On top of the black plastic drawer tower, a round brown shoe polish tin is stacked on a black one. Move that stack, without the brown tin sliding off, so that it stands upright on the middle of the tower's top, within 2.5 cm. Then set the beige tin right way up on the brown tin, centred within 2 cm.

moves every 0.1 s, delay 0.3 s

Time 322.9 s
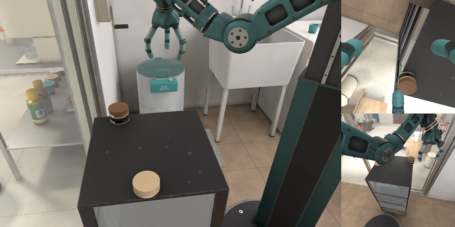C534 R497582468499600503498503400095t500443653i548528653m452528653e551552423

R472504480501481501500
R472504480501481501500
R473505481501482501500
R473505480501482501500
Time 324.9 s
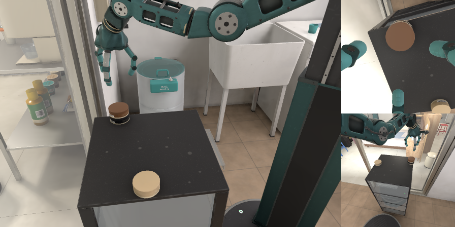C534 R457591440494600504580507440090t500446653i546527653m454527653e538541411

R500522500e500520500
R500521500e500520500
R500520500e500521500
R500521500e500521500
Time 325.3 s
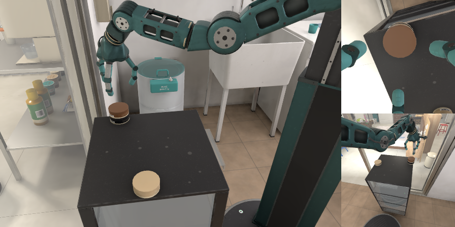C534 R457600440494600504580507440090t500446653i546527653m454527653e538548411

R500520500e500521500
R500518500e500521500
R500513500e500519500
Re500511500
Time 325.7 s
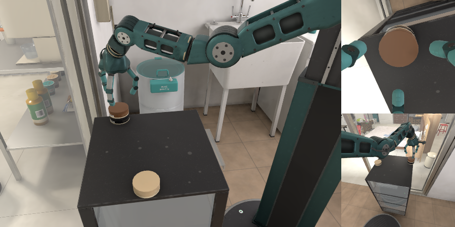C534 R457609440494600504580507440090t500446653i546527653m454527653e538557411

hold
hold
hold
hold
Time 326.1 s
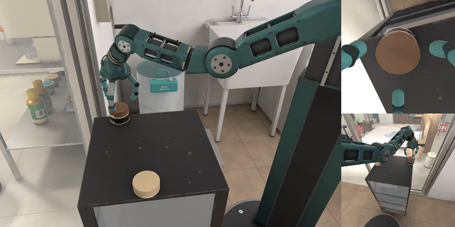C534 R456613440494600504580507440090t500446653i546527653m454527653e538565411

R500505500t500502500i498499500m502499500
R500510500t500505500i496498500m504498500
R500518500
R500525500t500500499i500500499m500500499
R499528500t500507499i491495499m509495499
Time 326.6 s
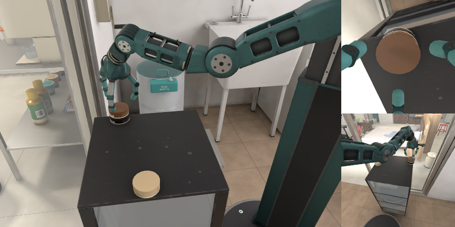C534 R456614440494600504580507440090t500447653i546527653m454527653e538564411

R499526500t500503500i498499500m502499500
R499519500t500507500i494497500m506497500
R500512500t500505500i496498500m504498500
R500506500t500505500
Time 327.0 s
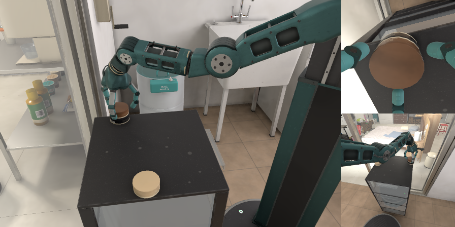C534 R456624440495600504580507440080t500451652i542524652m458524652e537564411

Rt500505500i496498500m504498500
Rt500505500i496498500m504498500
Rt500506498i492495498m508495498
R500499500t500517495i478488493m522488493
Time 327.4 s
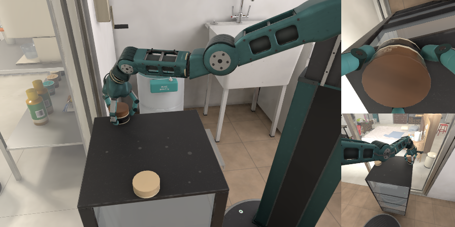C534 R456630440494600504580507440067t500459652i536521652m464521652e537563411

R500496500t500527490i467481484m533481484
R501491498t500528490i465480483m535480483
R505488494t500527490i466481484m533481484
R509488489t500526491i467481485m532481485
R515492481t500525491i468482485
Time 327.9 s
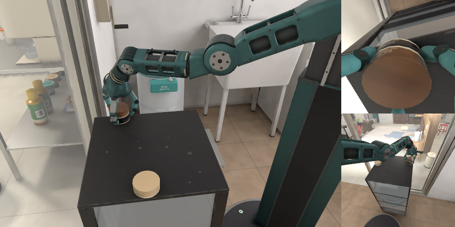C534 R456629440495600504580507440061t500462652i534520652m466520652e537564411

R520496475i469482486m531482486
R525499470
R527499467
R528500466
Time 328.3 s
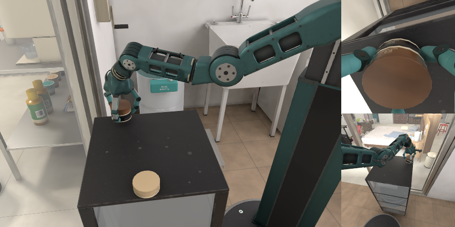C534 R460625436494600504580507440061t500462652i534520652m466520652e542571408

R528500466
R527501466
R526502467
R524504470
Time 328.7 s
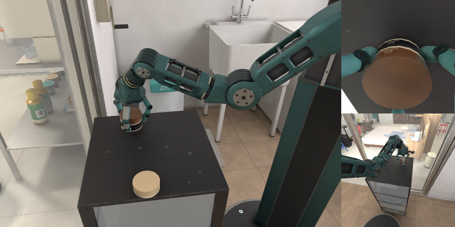C534 R473625420494600504580507440061t500462652i534520652m466520652e555587399

R520505475
R514504483
R508502490
R504501496
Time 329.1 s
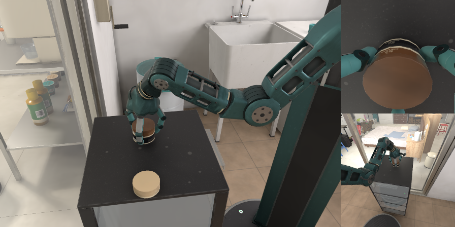C534 R484626406494600504580507440061t500462652i534520652m466520652e564594393

R501500499
hold
hold
R500502500
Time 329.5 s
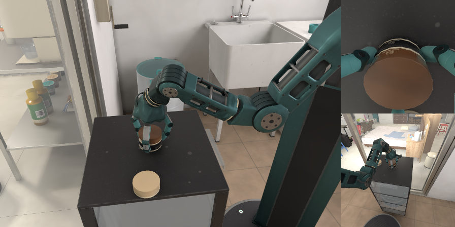C534 R487627402494600504580507440061t500462652i534520652m466520652e566595391

R500506500t500518494i476487491m524487491
R500507500t500506499i491495498m509495498
R500504500t500499500i501500500m499500500
R500502500t500499500
Rt500499500i501501500m499501500
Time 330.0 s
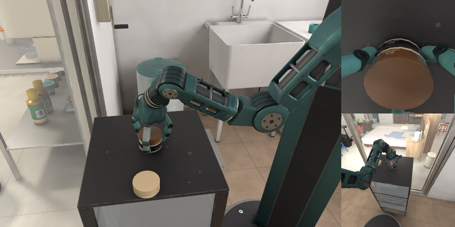C534 R487629402494600504580507440061t500462652i534520652m466520652e566595392

Rt500498500i501501500m499501500
Rt500495500i504503500m495503500
Rt500494500i505503500m495503500
Rt500496500
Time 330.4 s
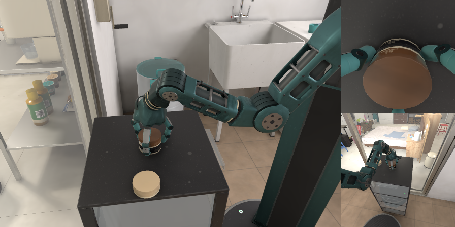C534 R487630402494600504580507440067t500459652i536521652m464521652e567595392

Ri502501500
R500497500t500495500i504502500m496502500
R500491500t500494500i505503500m495503500
R500481500t500495500
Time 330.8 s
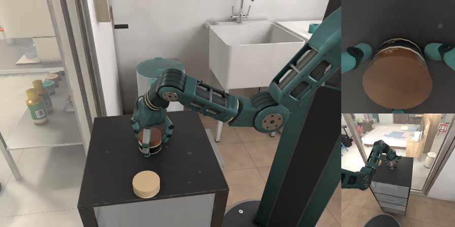C534 R487630402494600504580507440077t500453652i541523652m459524652e567595392

R500470500
R500466498
R500469495500500499500
R500478487499500499500
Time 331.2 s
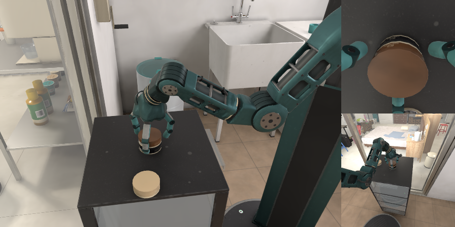C534 R487624402494600504580507440088t500448652i545526652m455526652e565594391

R500488477499500499500
R500496467499500498500
R500500457
R501503451499500498500
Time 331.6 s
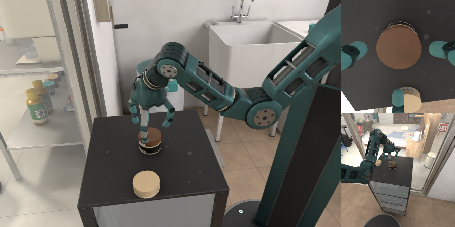C534 R487613398495600503580506440089t500447652i545526652m454526652e560591390

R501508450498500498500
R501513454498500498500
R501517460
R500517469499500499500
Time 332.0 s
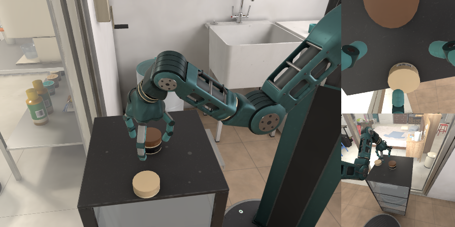C534 R487613379498600502580503440089t500447652i545526652m454526652e559589382

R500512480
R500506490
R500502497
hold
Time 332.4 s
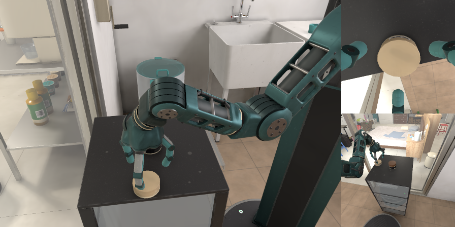C534 R487620363500600500580500440089t500447652i545526652m454526652e559587375

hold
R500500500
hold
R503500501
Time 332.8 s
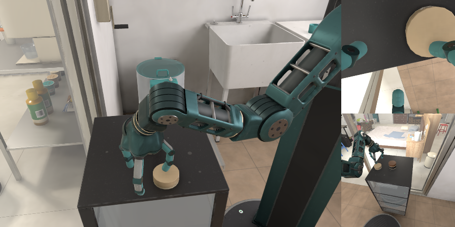C534 R487621362500600500580500440089t500447652i545526652m454526652e559587374

R508500505
R516500509
R525500514
R527500516
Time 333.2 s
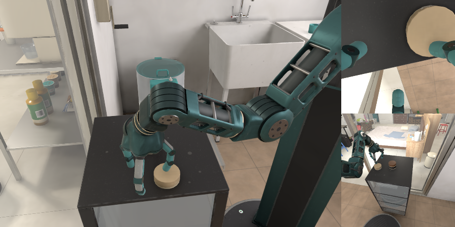C534 R488621362500600500580500440089t500447652i545526652m454526652e559588374

R522500512
R513500507
hold
hold
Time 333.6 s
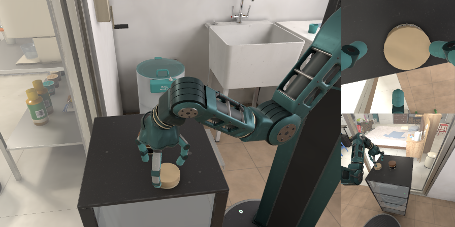C534 R498621368499600500580501440089t500447652i545526652m454526652e567593377

R500500500
hold
hold
R500504500t500505500i495497500m505497500
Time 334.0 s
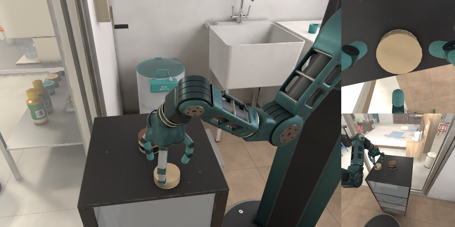C534 R500621369500600500580500440089t500447652i545526652m454526652e569595378

R500509500t500508500i491495500m509495500
R501515500t500502500i499499500m501499500
R501518501t500504500i497498500m503498500
R501516501t500508500i495497500m506496500
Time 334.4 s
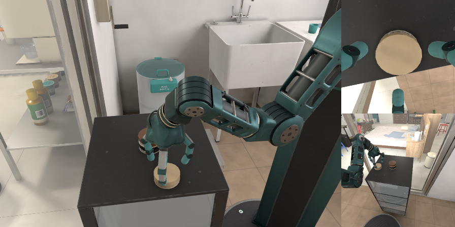C534 R500622369500600500580500440083t500450652i543525652m457525652e569595378

R501511500i493496500
R500505500t500508499i488493498m512493498
Rt500517495i477487492m522487492
Rt500526490i466481484m533481484
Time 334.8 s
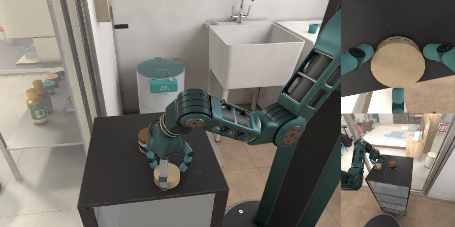C534 R501629369500600500580500440069t500458652i538522652m463521652e572597380

Rt500527490i466481484m533481484
R500499500t500526491
R500494500
R500487500
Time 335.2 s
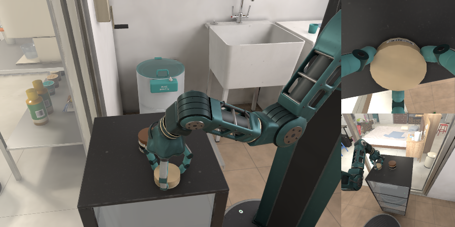C534 R501630369500600500580500440062t500461651i534520652m466520651e572597380

R500476500
R499467502
R497467507
R494475514
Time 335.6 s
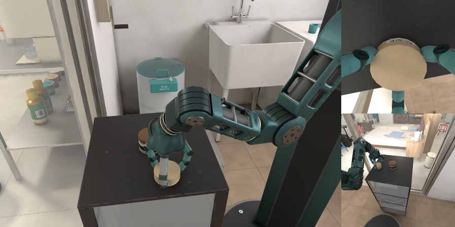C534 R501626369500600500580500440062t500461651i534520652m466520651e572596379

R489484525
R485491534
R483497541
R482500544
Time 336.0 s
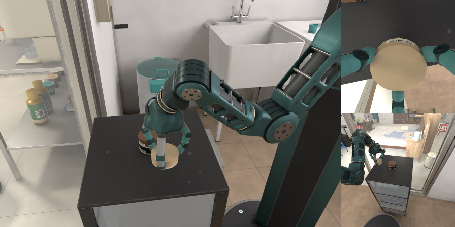C534 R499614374500600500580500440062t500461651i534520652m466520651e566593379

R482502542
R484504537
R489504526
R493503515
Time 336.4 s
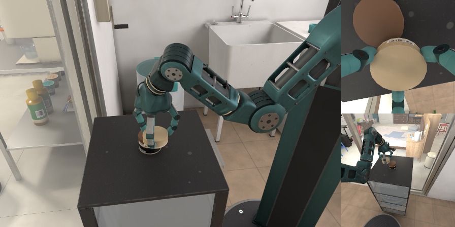C534 R491613392500600500580500440062t500461651i534520652m466520651e561591386

R497502507
hold
hold
hold
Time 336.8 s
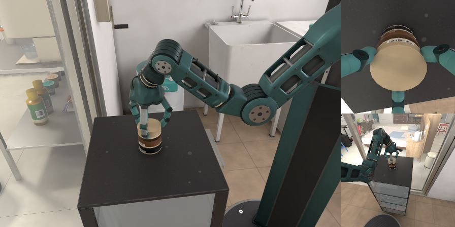C534 R487614402500600500580500440062t500461651i534520652m466520651e558590392

hold
R501503499
R501506499t500519494i474485490m525485490
R500507500t500507499i491495498m509495498
R500504500t500499500i501500500m499500500
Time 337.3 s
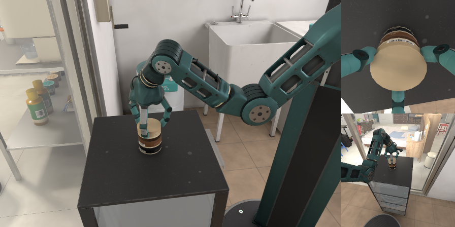C534 R487614402500600500580500440062t500461651i534520652m466520651e558590392

R500502500t500499500
Rt500499500i501501500m499501500
Rt500498500i501501500m499501500
Rt500495500i504502500m496502500
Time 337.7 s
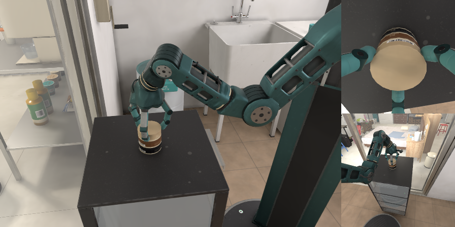C534 R487617402500600500580500440066t500459652i536521652m464520652e559590392

Rt500494500i504503500m495503500
Rt500496500
R500497500t500496501i504502501m496502501
R500492500t500492501i508504501m493504501
R500484500t500490500i509505500m491505500
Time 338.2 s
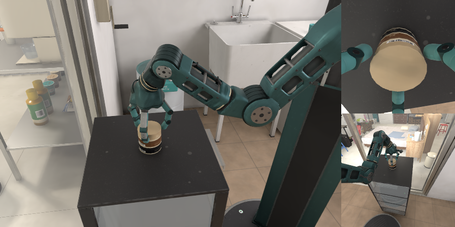C534 R487617402500600500580500440076t500453652i540523652m460523652e559590392

R500473500t500492500i507504500m493504500
R500466500
R500464500m498501500
R500468500
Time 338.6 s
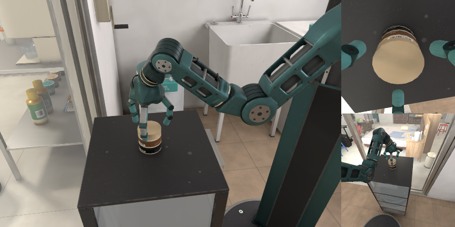C534 R487612402499600500580500440094t500444652i548528653m452527652e558589392

R500478500
R500488500
R500495500
hold
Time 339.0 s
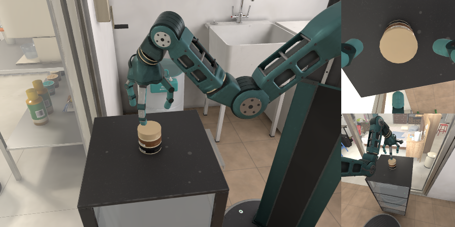C534 R487598402499600500580501440099t500442653i550529653m450529652e552584392

hold
hold
hold
hold
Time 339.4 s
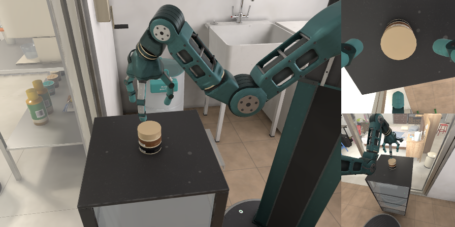C534 R487596402500600500580500440099t500442653i550529653m450529652e550583392

hold
hold
hold
hold
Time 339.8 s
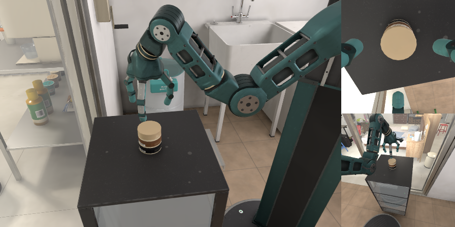C534 R487596402500600500580500440099t500442653i550529653m450529652e550583392

hold
hold
hold
hold
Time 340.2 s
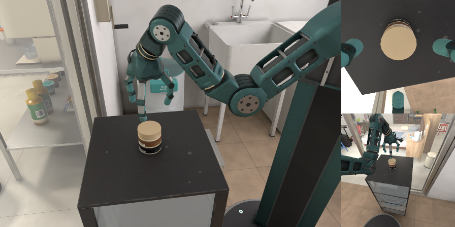C534 R487596402500600500580500440099t500442653i550529653m450529652e550583392

done
